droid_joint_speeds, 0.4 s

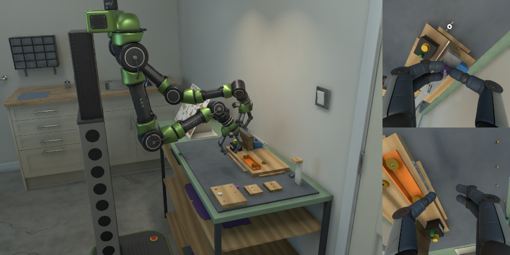R joints -6 2 110 -13 -75 -160, 532 -196 103, -1 0 -100, -97 24 1, 38, tips 0 -28 145, 12 27 147, -12 27 147. L joints -25 40 61 -28 -79 -125, 692 -13 148, -5 -5 -100, 87 49 -7, 8, tips 0 13 130, 12 -11 131, -12 -12 131. Torso joints 705. Base. Camera -47 -1613 778, 24 91 -34, 96 -27 -3

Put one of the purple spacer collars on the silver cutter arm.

[0.00, 0.00, 0.00, 0.00, 0.00, 0.00, 0.70, 0.000, 0.000, 0.000, 0.000, 0.000, 0.000, 0.000, 0.000, 0.000, 0.00, -0.01, 0.00, 0.00, 0.00, 0.00, 1.00, 0.000, 0.000, 0.000, 0.000, 0.000, 0.000, 0.000, 0.000, 0.000, 0.000, 0.000, 0.000, 0.000]
